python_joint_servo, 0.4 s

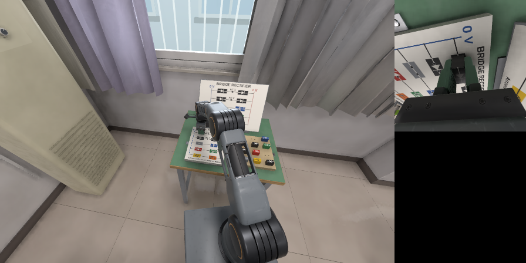R joints -7 57 66 0 57 -68, 638 68 863, 0 0 -100, 96 -27 0, 18. Torso joints 501. Base. Camera 19 158 1529, 68 -7 -73, -10 -99 0
arm.servo_j([-0.117, 0.993, 1.160, -0.001, 0.989, -1.181])
arm.gripper.move(0.018)
torso.move(0.501)
base.move(0.000, 0.000, 0.000)

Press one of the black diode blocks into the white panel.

arm.servo_j([-0.115, 0.987, 1.162, 0.000, 0.993, -1.182])
arm.gripper.move(0.033)
